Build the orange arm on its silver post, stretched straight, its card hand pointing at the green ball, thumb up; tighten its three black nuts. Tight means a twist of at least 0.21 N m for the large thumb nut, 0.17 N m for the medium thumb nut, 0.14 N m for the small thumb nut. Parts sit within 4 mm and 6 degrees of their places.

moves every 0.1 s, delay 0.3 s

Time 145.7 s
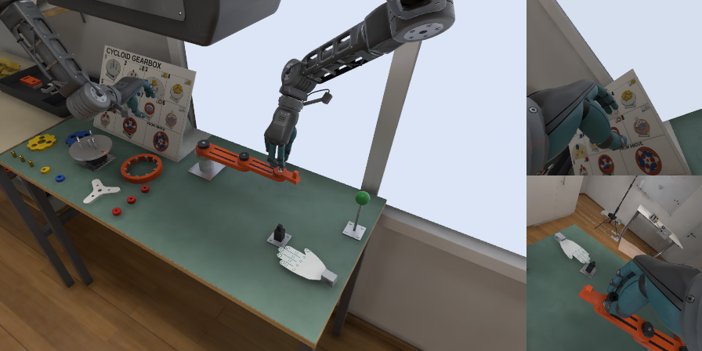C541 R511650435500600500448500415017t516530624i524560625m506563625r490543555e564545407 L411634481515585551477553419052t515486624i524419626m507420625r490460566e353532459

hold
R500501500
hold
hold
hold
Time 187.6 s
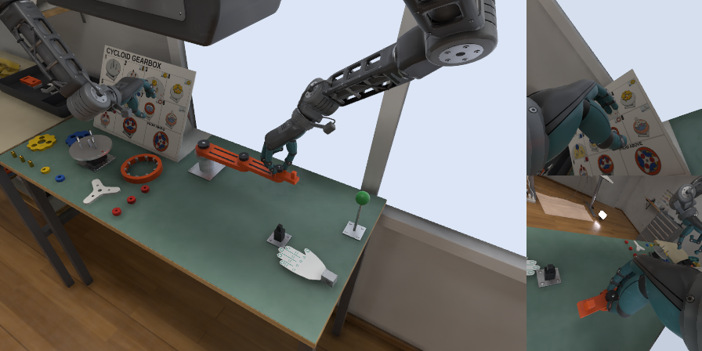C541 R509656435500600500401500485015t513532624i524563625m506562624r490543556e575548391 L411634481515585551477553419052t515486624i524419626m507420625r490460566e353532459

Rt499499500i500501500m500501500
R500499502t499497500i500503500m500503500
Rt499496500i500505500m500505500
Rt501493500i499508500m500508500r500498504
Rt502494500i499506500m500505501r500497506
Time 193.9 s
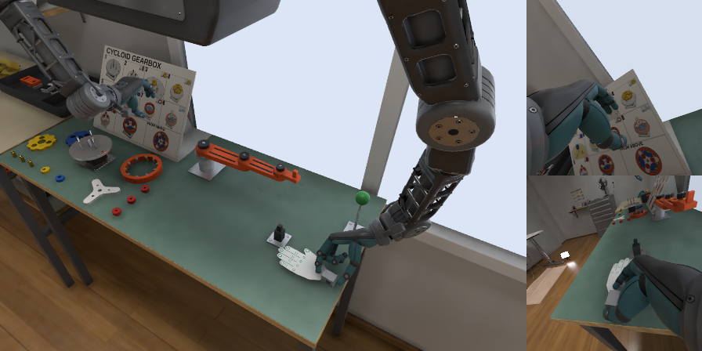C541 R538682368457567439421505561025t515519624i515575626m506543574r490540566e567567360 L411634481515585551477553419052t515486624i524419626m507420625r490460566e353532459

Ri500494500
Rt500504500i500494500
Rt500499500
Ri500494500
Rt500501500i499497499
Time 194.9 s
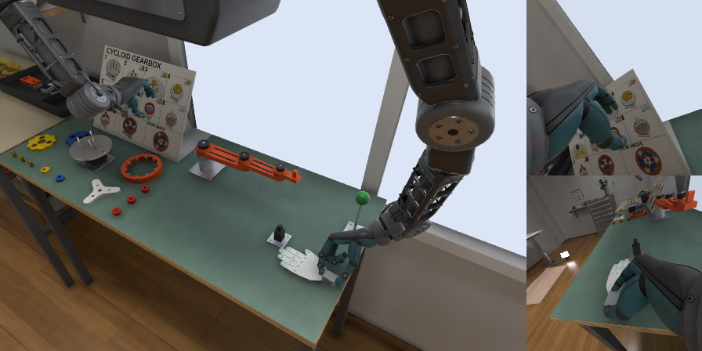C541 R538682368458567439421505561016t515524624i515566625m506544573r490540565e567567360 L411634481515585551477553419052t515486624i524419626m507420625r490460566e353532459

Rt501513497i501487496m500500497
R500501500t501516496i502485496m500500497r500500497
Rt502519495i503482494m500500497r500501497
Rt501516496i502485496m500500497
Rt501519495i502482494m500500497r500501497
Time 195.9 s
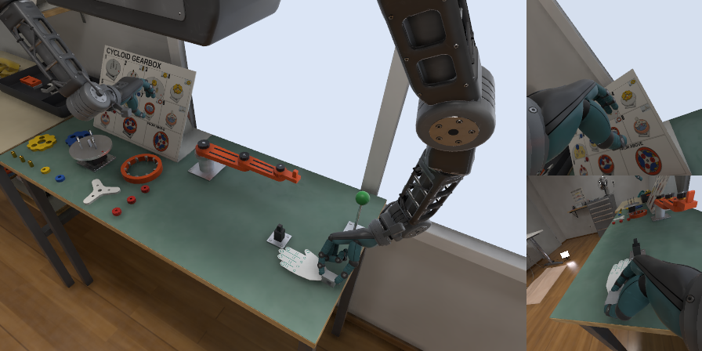C541 R538682368458567439421505561015t515525624i516566625m507544564r490542557e567567360 L411634481515585551477553419052t515486624i524419626m507420625r490460566e353532459

R494466515508481496500t501515496i502485496
R492469517511476495500t501519495i503482494
R491473518512473496500t502522494i504478493e519474522
R492477518512473497500t502525492i504476491e512479526
R493480518512473499500t503528491i505473490
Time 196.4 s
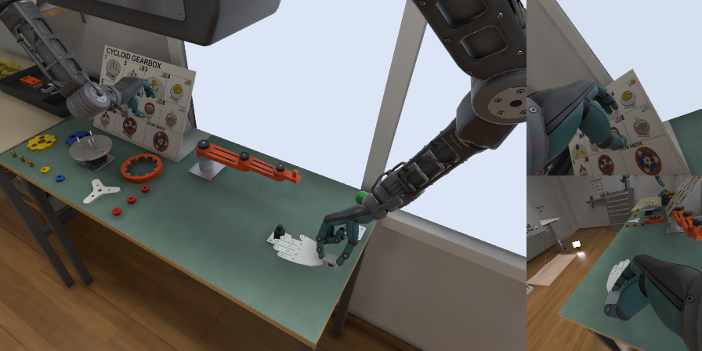C541 R537668372476575438409505542016t515525624i515567626m507545562r490543556e582554359 L411634481515585551477553419052t515486624i524419626m507420625r490460566e353532459

R493482517513472500500t502526491i504475490
R493485516513472501500t501517495i502483494
R493486516512473502500t502513497i499486496e501494512
R494487516512473503500e500497509
R495488516512473504500
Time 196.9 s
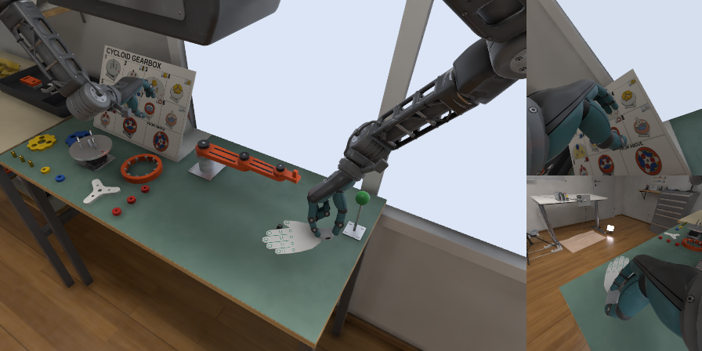C541 R534658382507588454400505494015t514526624i517567626m507545562r490543556e588543370 L411634481515585551477553419052t515486624i524419626m507420625r490460566e353532459

R496489517512473505500
R495490516511473506500
R496491515510473507500
R496491517509473508500
R497492517508473510500
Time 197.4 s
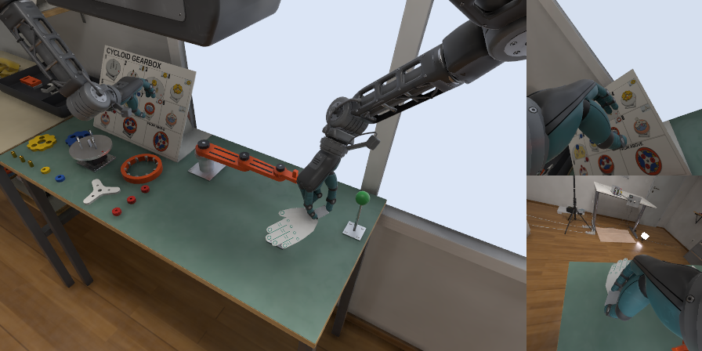C541 R532652391517596478412505452016t514525624i516567625m507545562r490543556e589540377 L411634481515585551477553419052t515486624i524419626m507420625r490460566e353532459

R497493517508473510500
R498494516507474511500
R498494517506473511500
R498494518504473512500t503516496i502485496
R498495519503473512500t503514496i501487496
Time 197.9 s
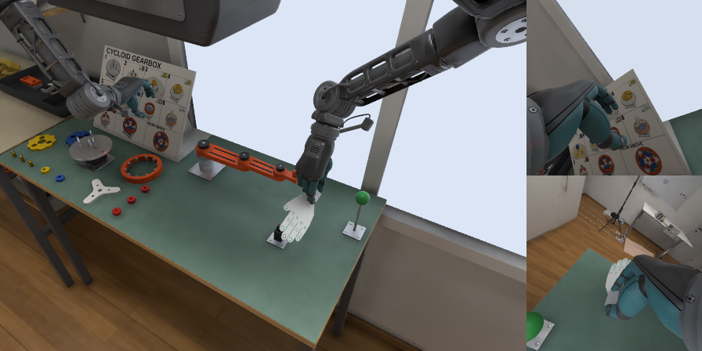C541 R529648401504600503449504414016t514525624i516567625m507545562r490543556e587537384 L411634481515585551477553419052t515486624i524419626m507420625r490460566e353532459

R498496519502473513500t502516496i501485496
R498497519501473513500t502514496i501486496
R498497520500473513500t501514497
R497498520499473513500
R497499521497473512500
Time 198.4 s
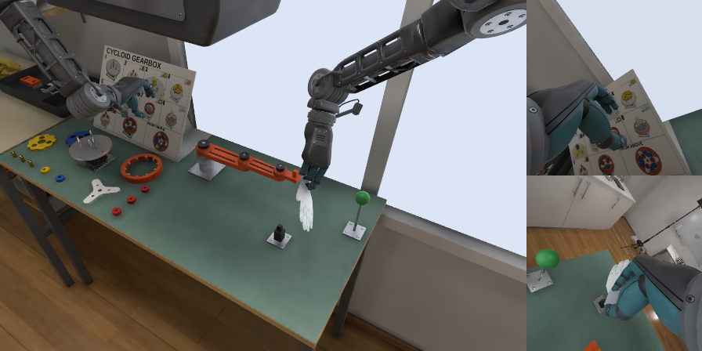C541 R527645410479598505495503400016t516525624i515567625m507545562r490543556e585536390 L411634481515585551477553419052t515486624i524419626m507420625r490460566e353532459

R497499520496473512500
R497500521495473511500
R496501521494473511500
R495503521493472511500e467514520
R495505521492473510500
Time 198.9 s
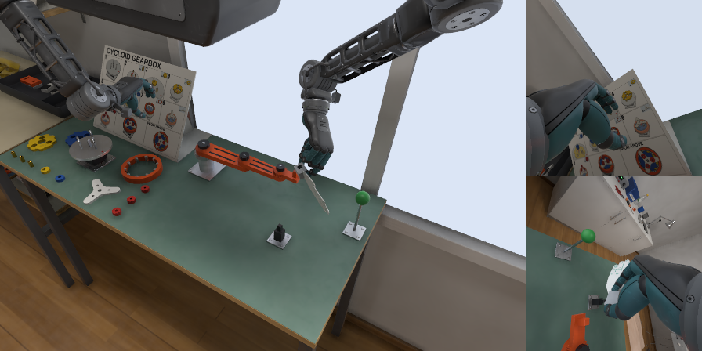C541 R525643420459590484542503409016t516525624i515567625m507545562r490543556e576538400 L411634481515585551477553419052t515486624i524419626m507420625r490460566e353532459

R496506518493477507500t500516496i502485496
R496507515494481505500t501519494i503482494
R498510510495486503500t501517495i503483495
R498511507497491502500t501515496i502485496e475512503
R499507503499495501500t501513497i502486496
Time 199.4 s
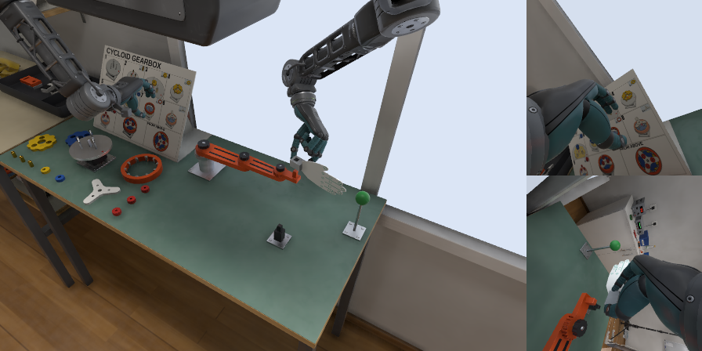C541 R523645430459579454577503436016t515525624i515567625m507545562r490543556e559544411 L411634481515585551477553419052t515486624i524419626m507420625r490460566e353532459

hold
hold
hold
R502501501499500499500
R502503502497500499500e490507498
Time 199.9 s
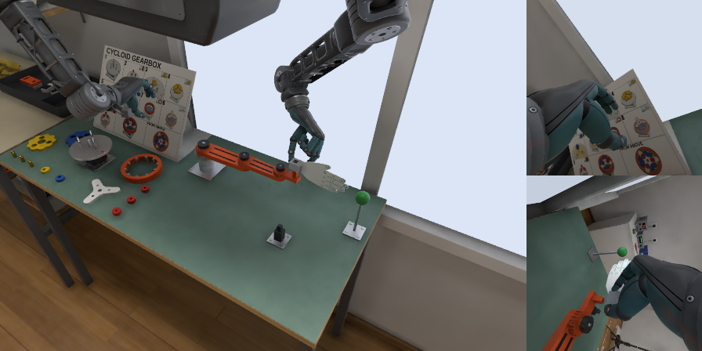C541 R522648431462575446584503446016t515525624i515567625m507545562r490543556e548548413 L411634481515585551477553419052t515486624i524419626m507420625r490460566e353532459

R501505501e489510497
R500506500e491508496
R500506500e493506496
R500506500e494506497
R499505500e495506497
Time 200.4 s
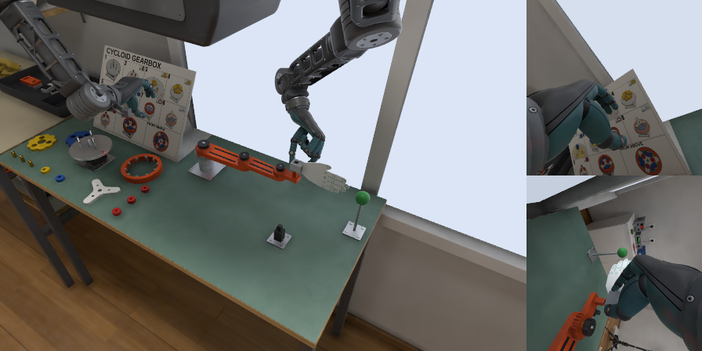C541 R523650432463574444584501446016t515525624i515567625m507545562r490543556e545551413 L411634481515585551477553419052t515486624i524419626m507420625r490460566e353532459

R500504500e496505497
hold
hold
hold
R500504501
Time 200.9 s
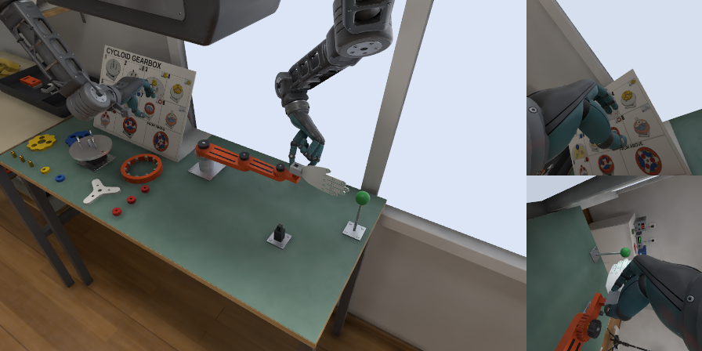C541 R523652432463574444584501446016t515525624i515567625m507545562r490543556e542554411 L411634481515585551477553419052t515486624i524419626m507420625r490460566e353532459

R500508500
R500509500e486508497
R500509500e486508496
R500507500500501500500e487507498
R500505500500500500500e490505499
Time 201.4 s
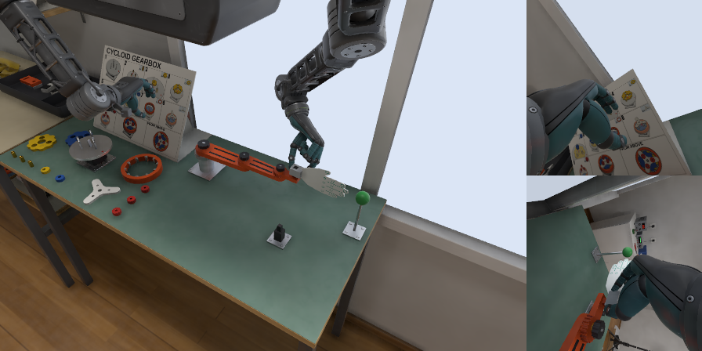C541 R523654432463574444584501446016t515525624i515567625m507545562r490543556e540555411 L411634481515585551477553419052t515486624i524419626m507420625r490460566e353532459

R500502499e497503498
R499499499500499500500e502502498
R500498500500499500500e503501499
Re501500500
R500500500
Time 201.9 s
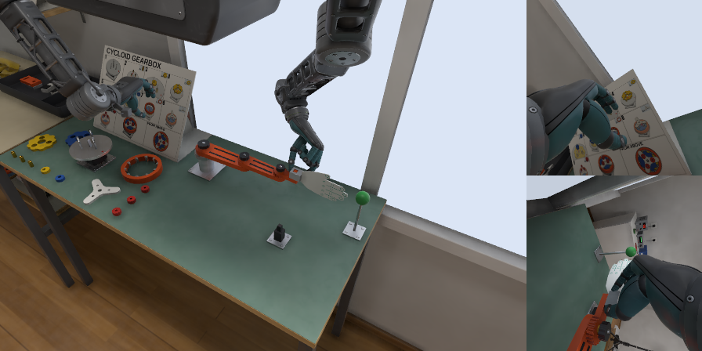C541 R523657432463574444584501446016t514525624i515567625m507545562r490543556e534558409 L411634481515585551477553419052t515486624i524419626m507420625r490460566e353532459

hold
R500500500500499500500
R499500501500495500500
R499500502500493500500e495503499
R499500501500498500500
R501500499500505500500
R501500499500506500500e502503496
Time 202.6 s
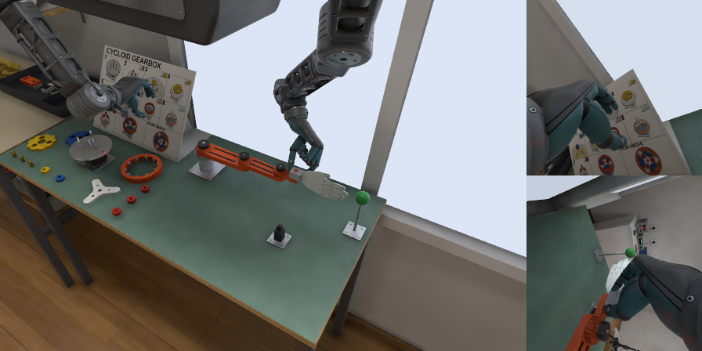C541 R523656432465574442586501449016t515525624i515567625m507545562r490543556e535558409 L411634481515585551477553419052t515486624i524419626m507420625r490460566e353532459

hold
hold
hold
hold
hold
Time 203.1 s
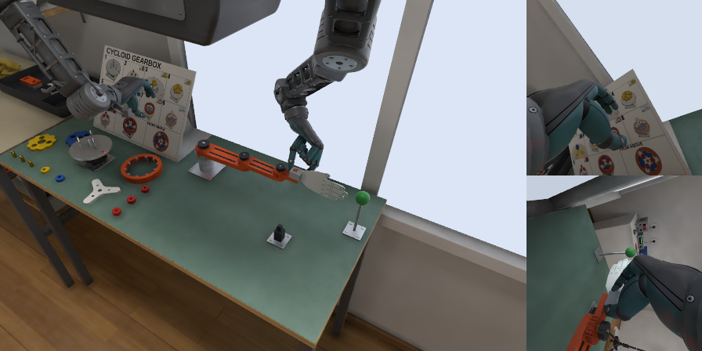C541 R522657432463574443584501446016t515525624i515567625m507545562r490543556e535559408 L411634481515585551477553419052t515486624i524419626m507420625r490460566e353532459

Rt501507499i501493499
Rt501500500i500499500
Rt500498500i500502500
Rt500496500i500504500
hold
Rt500498500i500502500
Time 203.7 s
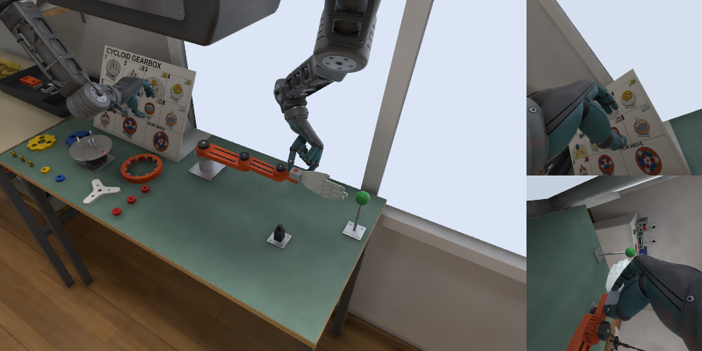C541 R523657432463574443585501447018t515524624i515568626m507545562r490543556e535559408 L411634481515585551477553419052t515486624i524419626m507420625r490460566e353532459

Rt501500500i500501500m500499505r500498504
Rm500499506r500497506
Rt500501500i500501500r500497507
Rm500500506r500499506
Rm500500505r500500505
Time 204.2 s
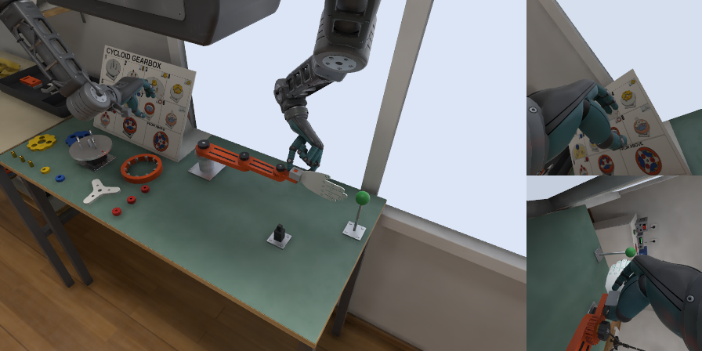C541 R523657432463574443585501447022t515521624i515571626m507545565r490542557e535559408 L411634481515585551477553419052t515486624i524419626m507420625r490460566e353532459

Rm500499505
Rm500500502
R501494501m500500502
R503483505
R503472504t500492500i499508500
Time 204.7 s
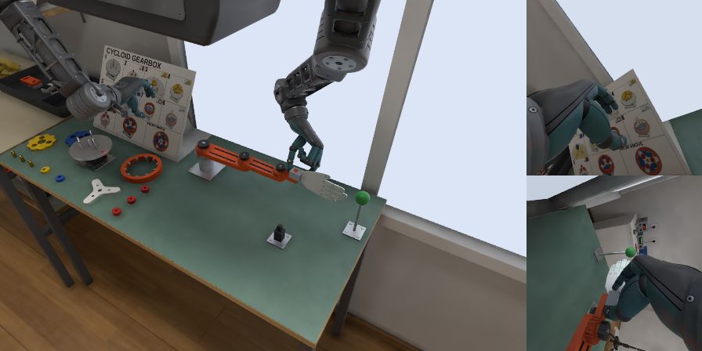C541 R523657432463574443585501447021t515522624i515572626m507544573r490540566e535559408 L411634481515585551477553419052t515486624i524419626m507420625r490460566e353532459

R499465498501502499500
R494461490503504498500i500507500e549486490
R488461479505507497500e551479490
R483461469506510495500e549473492
R477464460507514494500e543469494
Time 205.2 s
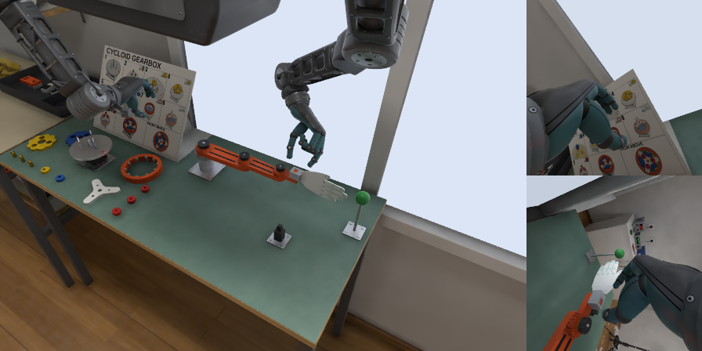C541 R523644432463575445584501445031t515515624i515579626m507544574r490540566e547557406 L411634481515585551477553419052t515486624i524419626m507420625r490460566e353532459

R472467453508516492500e536472492
R469471447509517490500e527485485
R467475445509518489500
R469479450507517490500
R474484458506514491500
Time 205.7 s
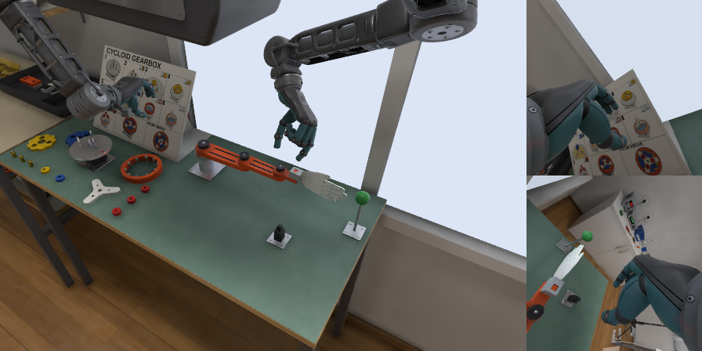C541 R512626414464587465571501429033t515514624i515580626m507544574r490540566e571543402 L411634481515585551477553419052t515486624i524419626m507420625r490460566e353532459

R480489469504510493500
R485494478502507495500
R492497488501505497500
R497499495
hold
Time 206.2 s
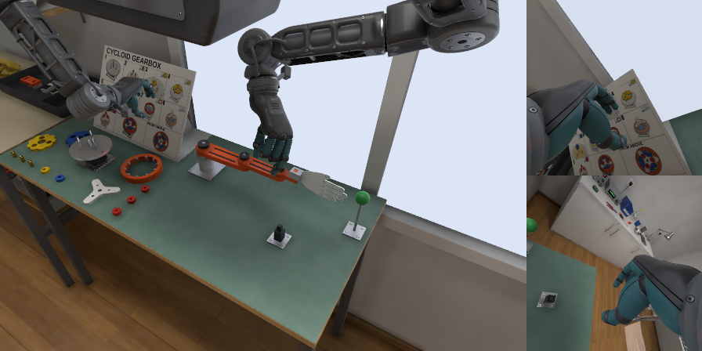C541 R499618393473595485551501414033t515514624i515580626m507544574r490540566e576544394 L411634481515585551477553419052t515486624i524419626m507420625r490460566e353532459

R500500500
hold
hold
hold
hold
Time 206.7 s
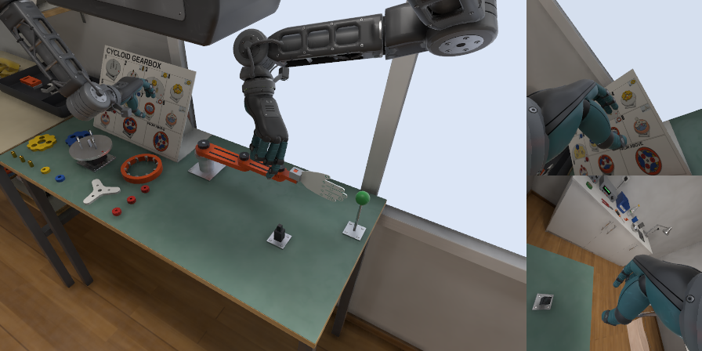C541 R498617391474596486548500413033t515514624i515580626m507544574r490540566e576546394 L411634481515585551477553419052t515486624i524419626m507420625r490460566e353532459

hold
hold
hold
hold
hold
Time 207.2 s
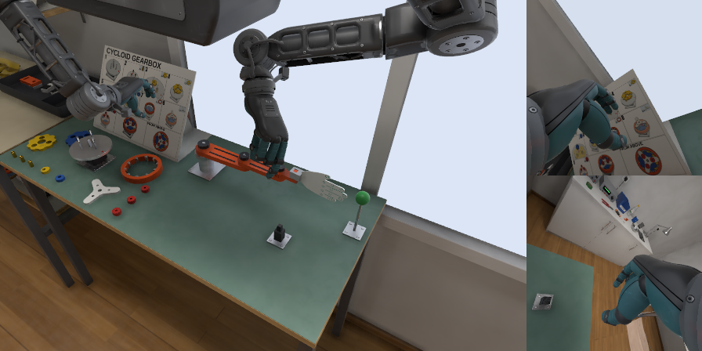C541 R498617391474596486549500413033t515514624i515580626m507544574r490540566e576546394 L411634481515585551477553419052t515486624i524419626m507420625r490460566e353532459

done
